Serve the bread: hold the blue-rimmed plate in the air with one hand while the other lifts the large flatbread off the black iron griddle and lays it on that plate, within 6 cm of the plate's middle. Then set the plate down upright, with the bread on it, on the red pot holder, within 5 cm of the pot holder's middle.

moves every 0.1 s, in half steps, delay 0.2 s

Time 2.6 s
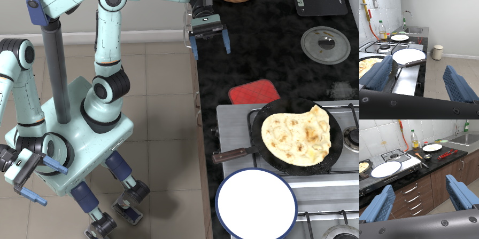C558 R429822399588521457457499410094e391799497 L539817514516512402402515485094e458796557

hold
R510504500504500499500 L506504503502496502500
R525512498511498498494 L513510508505492505493
R547522498521498495500 L526520516511484510500
R568532495531496495495 L539530525514476514495
R584538495539494494500 L548536530517470519500
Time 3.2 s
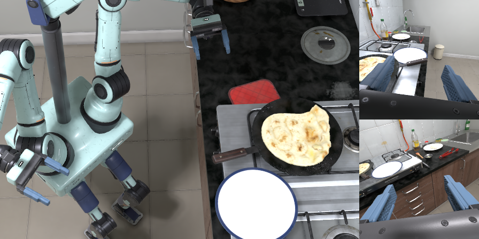C558 R432823399588522459457504410088e391798496 L541819515520515403402513482087e458796556

R592542495544494493496 L553540533519466519495
R596544495544494491500 L553542533521464522500
R596544495544494491495e512472439 L555542535521464520496
R596544495544494491500 L553544537521464522500
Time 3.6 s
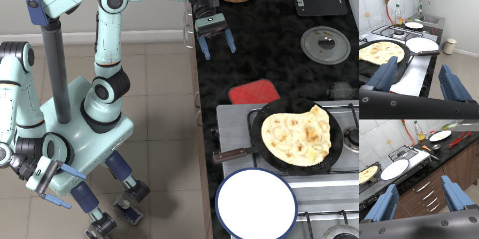C558 R447830398591527468461526412079e393794489 L549825520534527410406505466077e459794552

R598542496546494491496 L554544539521464522495
R598542496546494491500 L553542537521462522500
R598540496546494491495 L552542539521462520495
R596540495544494491500 L550542539521464520500
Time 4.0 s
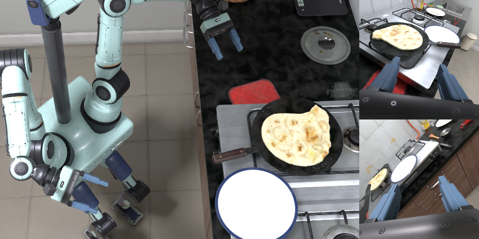C558 R463837397593530478465550421070e394790477 L558832526547543423415499447068e461792547

R598540498544494491496e506482388 L550542539521464520495
R598540498544494491500e506488377 L550544539521464522500
R598540496546494491495e506496367 L550546539521464522496
R596540493546494491500 L551550535521464522500
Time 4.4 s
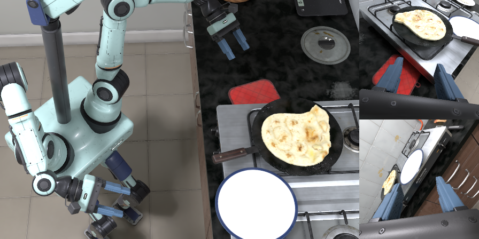C558 R479844397595530490471570435061e395786459 L567839533556557440428497431058e465791542

R596538493544494491496 L549556532519464521497
R596538493544494491500 L548568526518464523500
R596538493544494491496 L549580520518464523500
R598538496544494491500 L549594510518466525500
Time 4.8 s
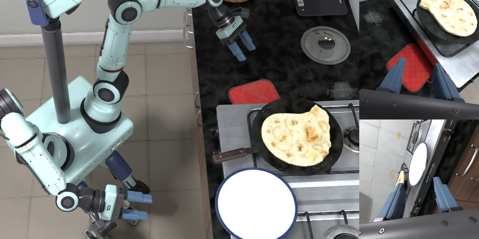C558 R495851396596526500477586454052e394789433 L575848538558570458444497417051e472791538

R599540500544496491497 L547608500516468525500
R602546511544500491500 L544620489514470525500
R605552525542504493500 L539626482513472522500
R598556542537510494500 L536624476509476522500
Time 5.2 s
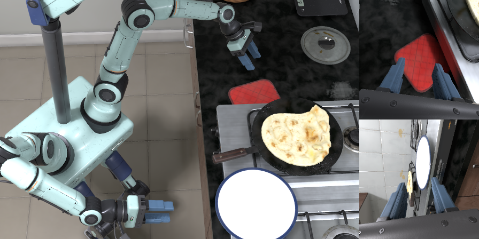C558 R511857395598520509483596477045e394803405 L583865539553581476461499408051e483793534

R586556555529514497500 L532616475507478519500
R564550553518514499500 L528596478505482517500
R546538544510512502500 L519572485506486511500
R526524527506508501500 L511544492505492507500
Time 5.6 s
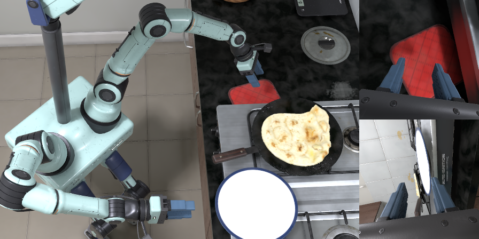C558 R525865402599515507485599496045e404813394 L588883535546588486472499404051e493798531

hold
hold
hold
R500500500 L500502500
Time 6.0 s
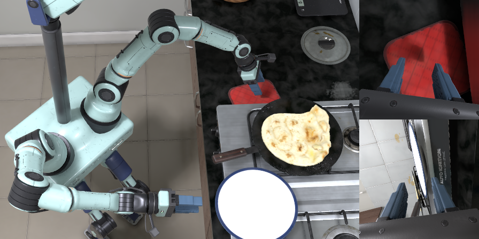C558 R530869406599516504484599500045e412815394 L590890534543590490477500403051e500802528

L500514500
L500526498
L500538498
L500544498
L500540500
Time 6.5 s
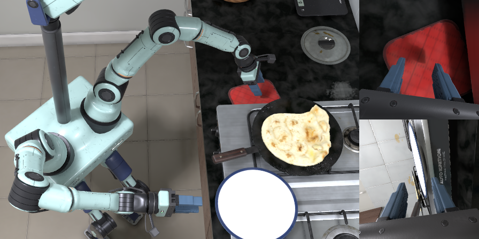C558 R530869406599516504484599500045e412815394 L590893534543590490477500403051e502803528

L500530500
L500518500
hold
hold
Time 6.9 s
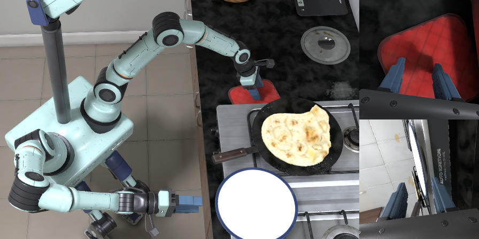C558 R530869406599516504484599500045e412815394 L590899534543590490477500403051e504804528

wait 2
L500502500
L500504500
L500506500
L500508500
L499508506
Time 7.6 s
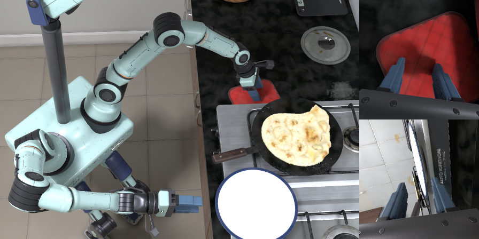C558 R530869406599516504484599500045e412815394 L590900533543590490477500403051e504805528

L498508514
L498506526
L498506536
L497506540
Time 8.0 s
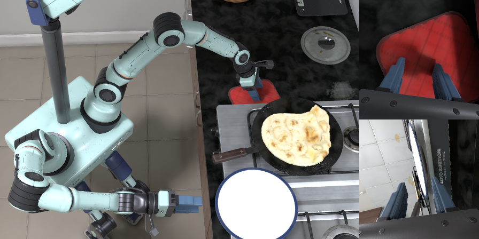C558 R530869406599516504484599500045e412815394 L590900534543590490477500403051e504805528

L497506540
L498506538
L498506534
L498506526
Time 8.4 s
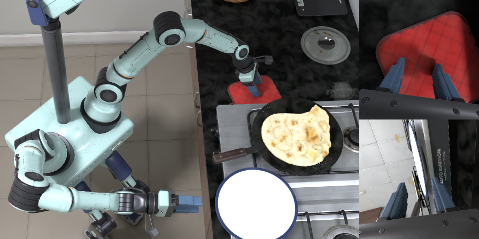C558 R530869406599516504484599500045e412815394 L590900540543590490477500403051e505806530

hold
L498506510
hold
hold
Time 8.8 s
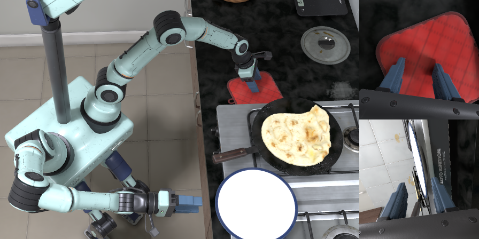C558 R530869406599516504484599500045e412815394 L590900544543590490477500403051e505806531

hold
R516508501500500500497 L500486502
R534516502498502500494 L500464502
R554524503 L500432500500502498500
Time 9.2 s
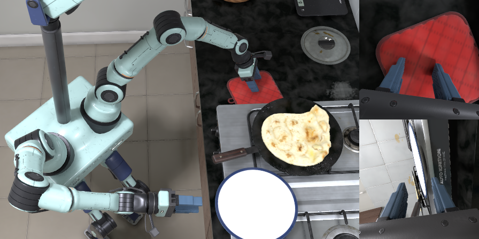C558 R530869406599516504484599500043e413815394 L589900544543590490477500403051e505806531

R562528502500502500496 L496412497499504496507
R564526502500500500500 L495392495495510491500
R562524502500500500497 L491382492494516489506
R560518504 L489374490494520487500
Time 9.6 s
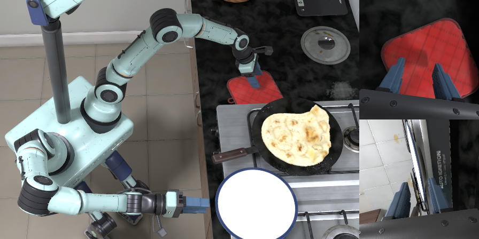C558 R538872407599515503485599500035e421821392 L589889544544589489476500403058e499801531

R554514503 L488372488494522485506
R546510501 L488370488492522485500
R536508502 L486370488492522485507
R524506500 L486370490492522485500
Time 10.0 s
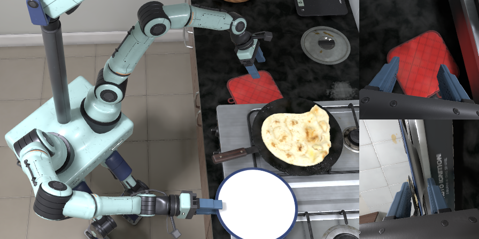C558 R547875407599515503485599499032e428826392 L588871543548586482467499406070e491797533

R512504502500500502468 L486372488493522483505
L488378488492520485500
L487390490494518487500
L491414492496514489500
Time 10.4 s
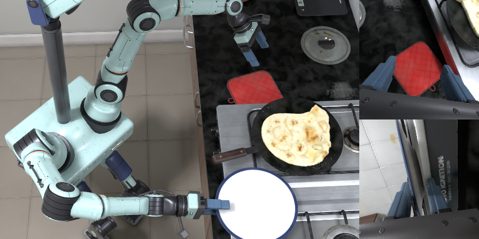C558 R552876407599516503484599499031e432828392 L585850541553580472455499411082e483793534

R500506498500500500500 L495440495497512491500
L499466496
hold
hold
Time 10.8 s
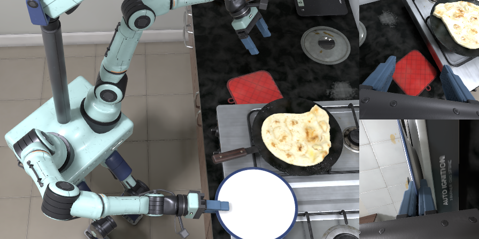C558 R552876407599516503484599499008e432828393 L583834539556575465447500415082e480792534

hold
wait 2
R497482495500500498500
R493456493501500496500
R489420490501500492500
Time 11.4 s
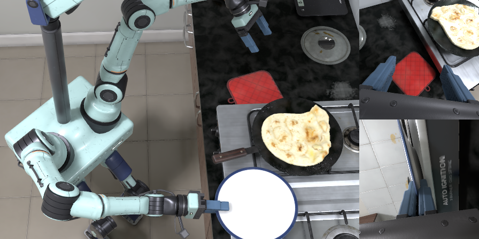C558 R552876407599515503485599499008e431828392 L583832539556574464446500416082e480792534

R487394494 L498498498
R486378512502498490500e463436530 L505494481498508498500
R486384534501496492500e470426548 L513488456494516497500
R488410575501490494500e483434552 L525482423491528494500
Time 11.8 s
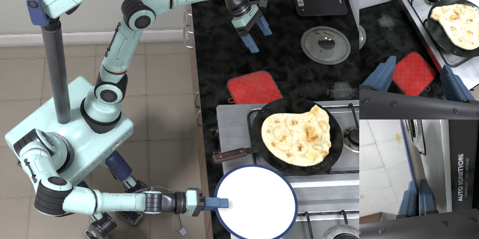C558 R550862406599514503486599500009e426820395 L584832539556574464445500416082e480792534

R488446610499486494500e498448552 L531476400489534492500
R488478634501482496500e510462548 L533472384487542490500
R487494642501482496500 L534470376487544490500
R487498644501482496500e523476546 L537470372487544490500
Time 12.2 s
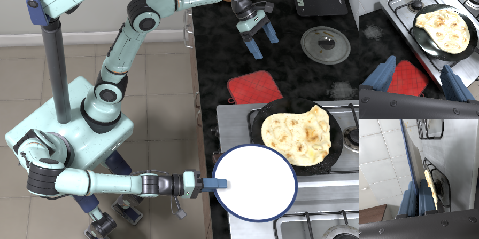C558 R548851418599513509487599499009e423811402 L587829526552571452434498425082e484794534

R487500644501482494500e527480547 L535474370487542490500
R487500644501482494500e529476557 L532486367491534494500
R487500644501480494500e531472572 L526504368496524499500
R489502644501480496500e532466590 L515530381505504507500
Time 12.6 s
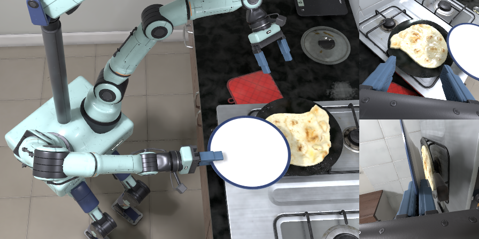C558 R546851442597512518488599498009e427806410 L593824505542564436417498444082e495799530

R489502644501482496500e529466606 L506554400512486512500
R491504644501482496500e530470616 L496566428518470515500
R493506645501482496500e528476624 L488570449519464517500
R500512646501482496500e532486629 L485568465521460518500
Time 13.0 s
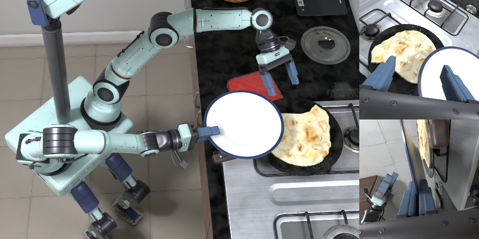C558 R544852468595512529489599497009e433800429 L596831485538569439417496444082e499801524

R507516643501482496500e533496633 L484568471521460518500
R516524638501484496500e536510627 L484568473521460518500
R523526631501484496500e538522618 L482566473519462517500
R532528625501484496500e543534596 L484562475520464515500
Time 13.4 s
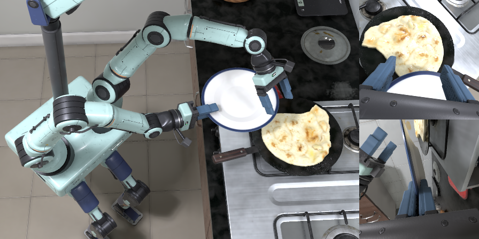C558 R545855489592512538489599496009e437798445 L594841480542579455431496428082e496799523

R538528618501484496500e548542577 L485556477518468513500
R541528608503486496500e549546561 L488544484514474510500
R541528598503486496500e548548550 L490532488509482510500e502500466
R536522577503490496500 L495516493e499500471
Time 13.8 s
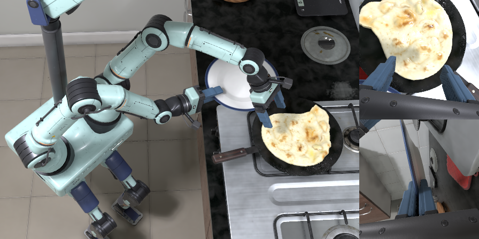C558 R551860512588512547490599494009e446805465 L591852475542587474448499414082e497799518

R527516557502492498500 L497504495502496502500
R516506529
R506500513
hold
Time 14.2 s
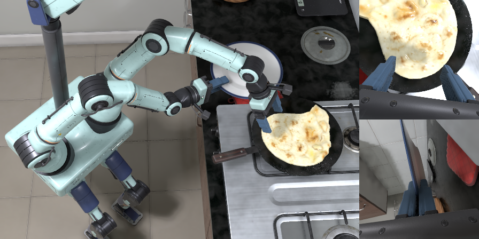C558 R556864523585512551489599493009e451811470 L590854474541588477452500412082e497799515

hold
L504516503502500502500
L508532503
L511548506503500505500
R500496498503500494500 L511552506503500505500
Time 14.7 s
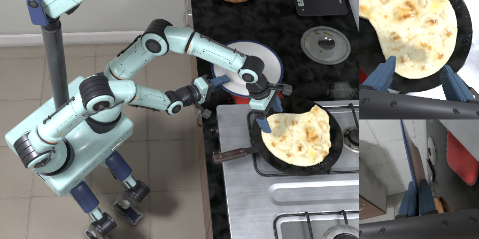C558 R556864523585512551489599494009e452811471 L591855475541589478452500412082e497799514

L512548504503500507500
R500498500 L510540504
hold
L502512502
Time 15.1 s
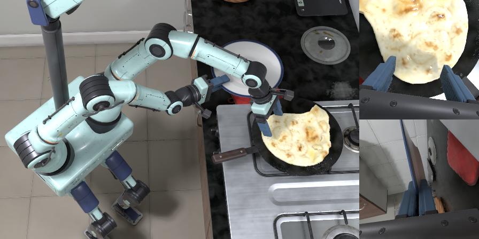C558 R556864523585511551490599494009e452811470 L593863476538590479452500412082e500801512

R500496500
hold
hold
hold
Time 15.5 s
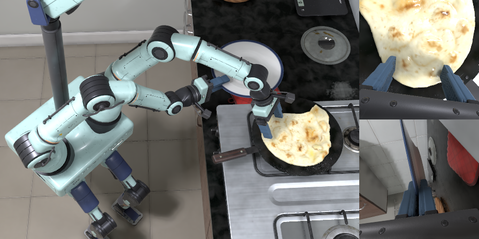C558 R556864523585511551490599494009e452811471 L593866476537590479452500412082e501802511

L500504500
L500508500
L500510500
L500510500
L500510500
hold
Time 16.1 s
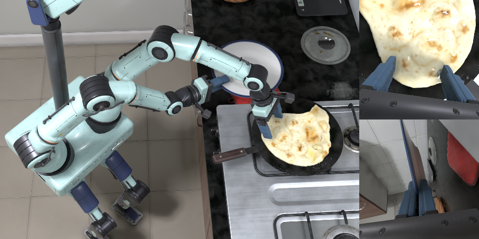C558 R556864523585511551490599494009e452811471 L593866476537590479452500412082e501802511

L500510500
L500512500502500500490
L500512500502500500490
L500512500502500500490
L500512498502500502490
